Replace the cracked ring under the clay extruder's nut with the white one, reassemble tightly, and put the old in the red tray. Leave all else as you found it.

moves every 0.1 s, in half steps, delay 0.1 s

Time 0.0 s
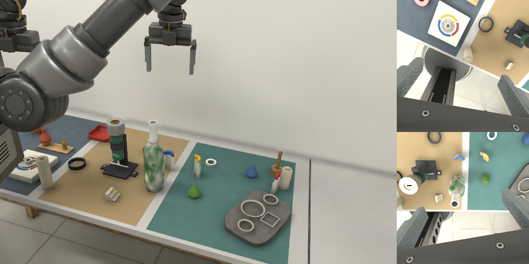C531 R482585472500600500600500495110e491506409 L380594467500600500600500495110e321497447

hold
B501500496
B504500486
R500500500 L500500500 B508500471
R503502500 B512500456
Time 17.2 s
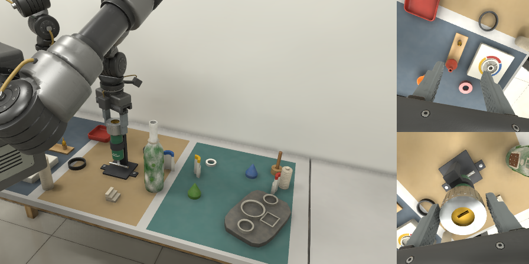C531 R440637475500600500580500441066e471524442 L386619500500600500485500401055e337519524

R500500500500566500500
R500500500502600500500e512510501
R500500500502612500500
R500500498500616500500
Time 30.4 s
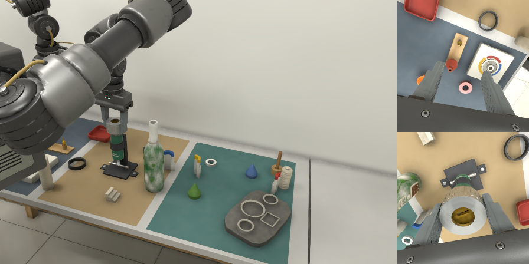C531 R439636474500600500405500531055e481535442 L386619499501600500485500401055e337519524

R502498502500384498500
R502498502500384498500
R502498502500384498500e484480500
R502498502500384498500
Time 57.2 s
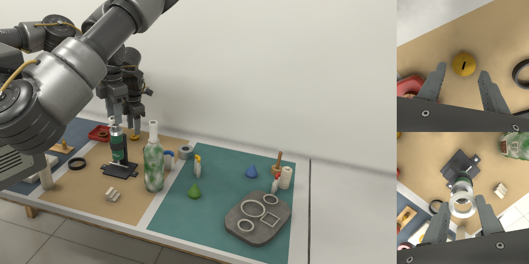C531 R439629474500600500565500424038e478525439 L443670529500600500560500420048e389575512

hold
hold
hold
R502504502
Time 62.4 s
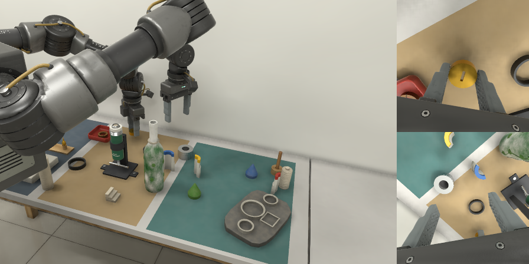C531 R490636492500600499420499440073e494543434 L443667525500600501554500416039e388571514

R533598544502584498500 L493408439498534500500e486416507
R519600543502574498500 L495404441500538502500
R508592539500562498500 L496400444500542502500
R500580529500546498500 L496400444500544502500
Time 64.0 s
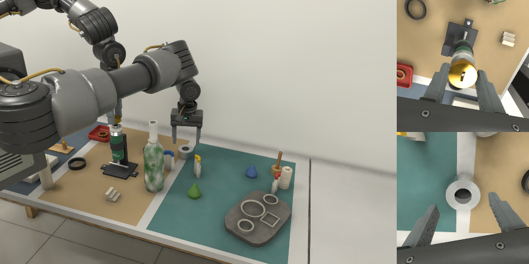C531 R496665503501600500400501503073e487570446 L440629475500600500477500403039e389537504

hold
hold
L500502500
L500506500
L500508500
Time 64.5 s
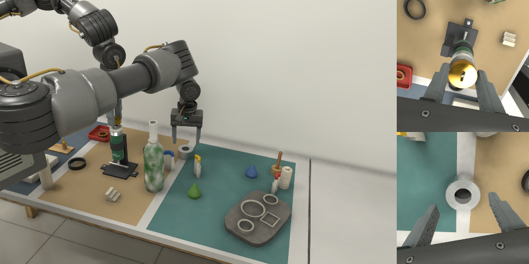C531 R496665503501600500400501503073e487570446 L440630475500600500477500403039e390538504

L500510500
L500510500
L500510500
L500508500
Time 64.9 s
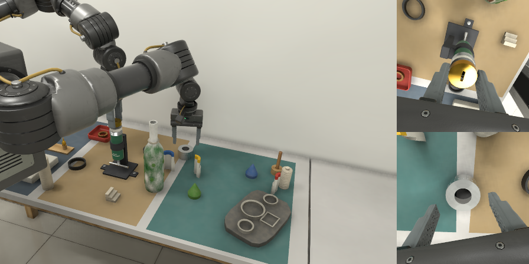C531 R496665503501600500400501503073e487570446 L440632475500600500477500403039e390539504

L500508500
L500506500
hold
hold
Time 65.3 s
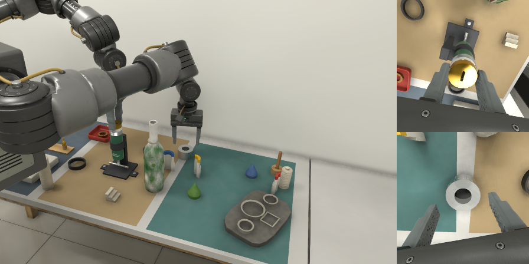C531 R496665503501600500400501503073e487570446 L440634475500600500477500403039e391541504

R498510500
R498520498
R498534498
R500544498
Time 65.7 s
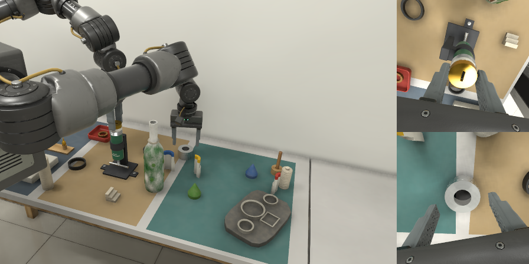C531 R495667503501600500400501503073e487572446 L440634475500600500477500403039e391541504

R498546498
R498540500
R500528500
R500518500
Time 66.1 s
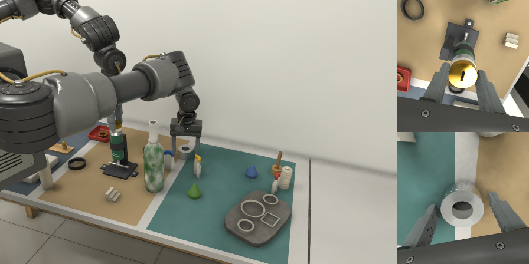C531 R495675502500600500400500503073e485578447 L440634475500600500477500403039e391541504

R500508500
hold
hold
R500500500500500500460 L498502500500500500517
R500500500500500500460
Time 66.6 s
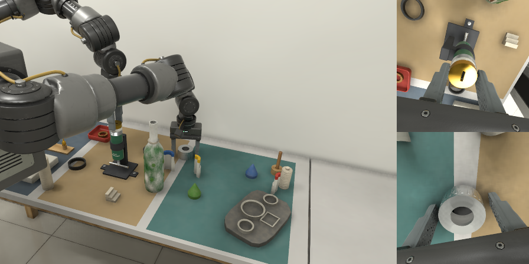C531 R495678502501600500400501503073e484580447 L440634475500600500477500403039e391541504

R500500500500500500460
R500500500500500500460
R500500500500500500490
R500498500500500500490
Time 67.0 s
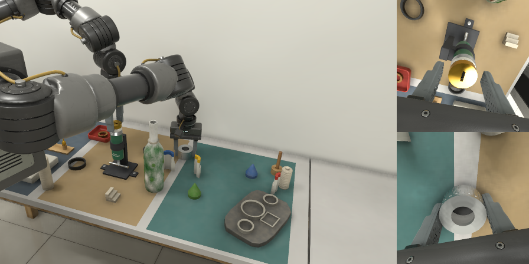C531 R495678502500600500400500503056e484580447 L439634475500600500477500403056e391541504

R500496500500500500490 L500496498
R500484500 L500484500
R498468500500498500500 L498472502
R487442495500482500500 L484468507
R472424488500460500500 L464470515
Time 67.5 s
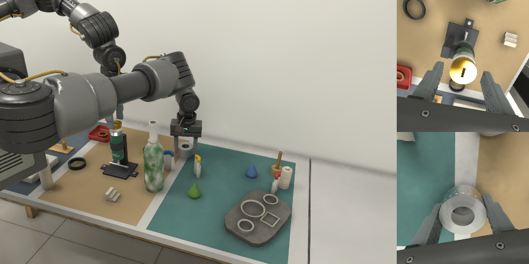C531 R495674503500600501400500501056e485578447 L439631475500600500477500403056e390539504

R453412481500436500500 L436474529500498500500e446474539
R438414476498420500500 L416478539500496500500e429474552
R432412475498408500500 L402480546500494500500e415476559
R438412476498402502500 L395482546500494502500e409482560
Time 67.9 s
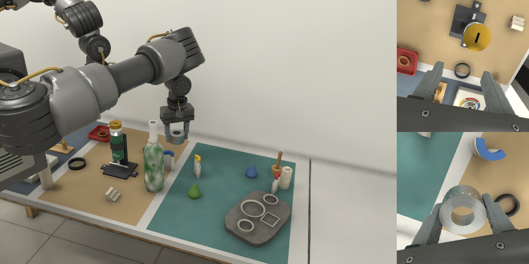C531 R484655498501600501414501449056e490557442 L423625482501600500479500402056e376533514

R448412476498400502500 L395482548500494502500e402482554
R454416476498400500500 L397482549500494502500e397484549
R453420473498400500500 L399484547500494500500e396486543
R445426469498400500500 L402484544500494500500
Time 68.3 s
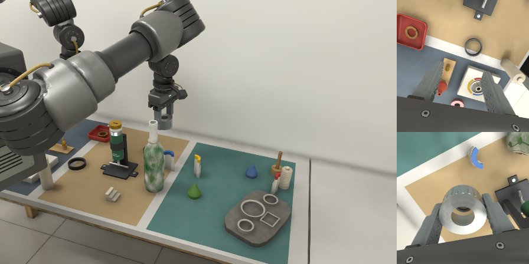C531 R474638493501600501468501405056e487539439 L402622492501600500483500401056e355530524

R436436465498400502500 L416488539
R427446459498400502500 L431490532500498502500
R416456453500402502500 L452494522
R411468450500406500500e463444490 L471496512
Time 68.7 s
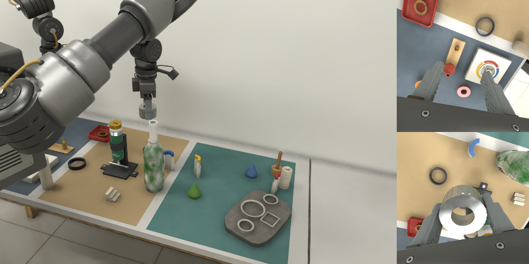C531 R459626485500600500537500407056e483525435 L388620499501600500485500401056e338529529

R410480451500418500500 L487498505
R417492459498434500500
R434504467498452502500
R452512477500468502500
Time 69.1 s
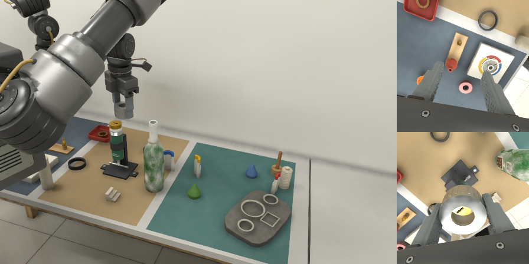C531 R443624476501600500576500435056e475519436 L386619499500600500485500401056e336529529

R474518486
R489520495500496500500
R498514500
R500506500
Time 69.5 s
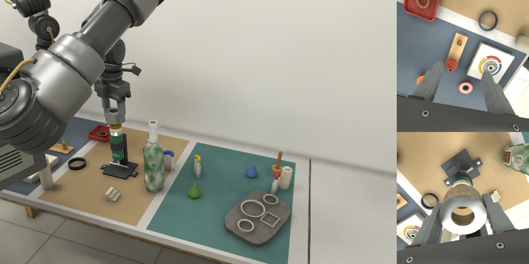C531 R439628474500600500580500441056e475520437 L386619499500600500485500401056e337529529

hold
hold
hold
R500502500
R502506502
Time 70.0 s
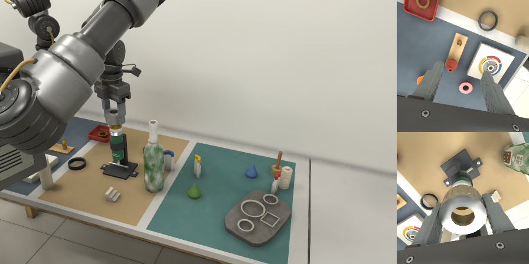C531 R439628474500600500580500440056e475521438 L386619499500600500485500401056e337529529

R502510502
R500510502
R500510500
R500510500
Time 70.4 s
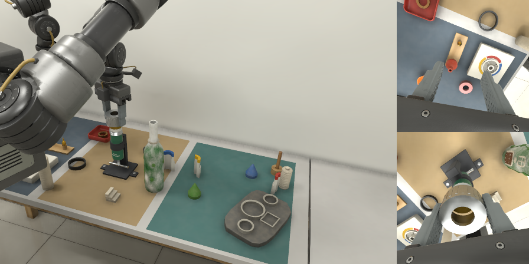C531 R440630475500600500580500440056e475523439 L386619499500600500485500401056e337529529

R500512500
R500512500
R500510500
R498510500
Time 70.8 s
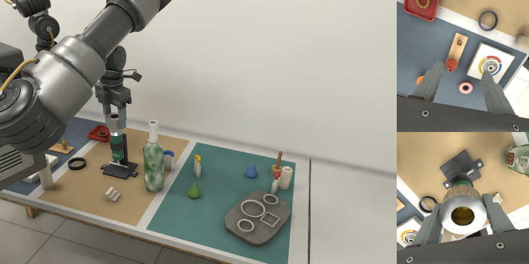C531 R440633475500600500580500440056e475524440 L386619499500600500485500401056e337529529

R498510500
R500512500
R500510500
R500512500
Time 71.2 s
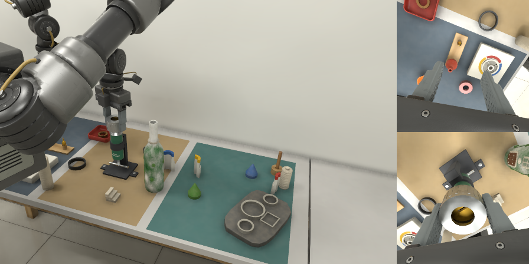C531 R440635475500600500580500440056e475526441 L386619499500600500485500401056e337529529

R500508500
hold
hold
hold
R500502500500544500500
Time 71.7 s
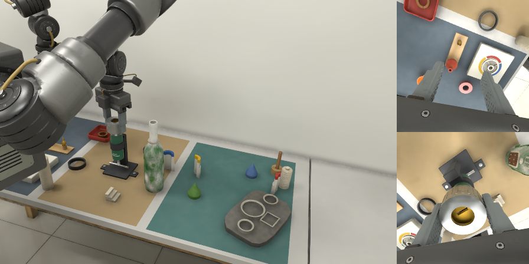C531 R439636475500600500580500440056e475527441 L386619499500600500485500401056e337529529

R500500500500588500500e506508501
R500500500500614500500 L500500500
R500500500502614500500
R500500500502614500500
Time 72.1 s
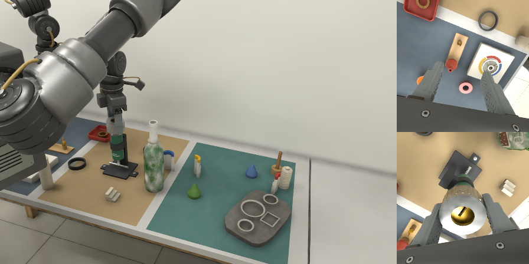C531 R439636475500600500534500406056e477529442 L386619499500600500485500401056e337529529

R500500500502616500500e510514500
R500500500502614500500
R500500500502616500500
R500500500502614500500
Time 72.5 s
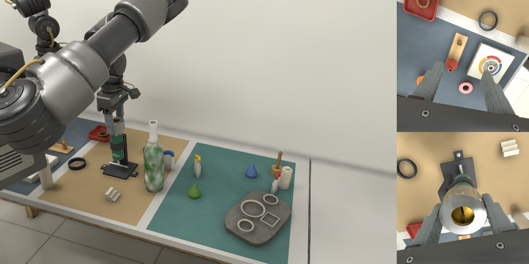C531 R439636475500600500456500410056e479533442 L386619499500600500485500401056e337529529

R500500500502614500500e508512500
R500500500502614500500
R500500500502616500500
R500500500502614498500
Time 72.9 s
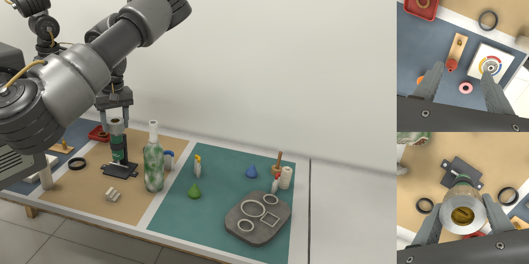C531 R439636475500600500408500460056e481535442 L386619499500600500485500401056e337529529

R500500500502614498500e506512501
R500500500500614500500
R500500500500616500500
R500500500500616500500e506514501
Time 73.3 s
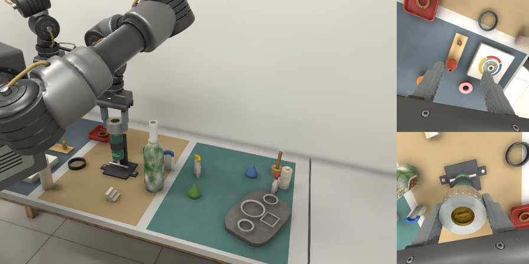C531 R439636475500600500408500538056e483538442 L386619499500600500485500401056e336529529

R500500500500614500500
R500500500500614500500
R500500500502614500500
R500500500502614500500e504510501
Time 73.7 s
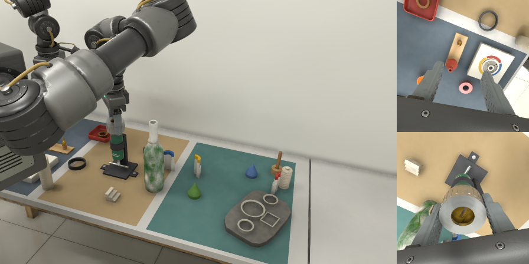C531 R440636475500600500473500596056e485543442 L386619499500600500485500401056e336529529

R500500500502614500500
R500500500502614500500e502506500
R500500500502616500500e498490498
R500500500502614500500
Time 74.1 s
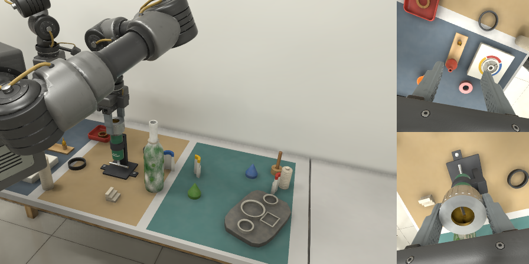C531 R439637475500600500550500586056e485543442 L386619499500600500485500401056e336529529

R500500500502614500500
R500500500502614500500e506512499
R500500500502608500500
R500500500502570498500
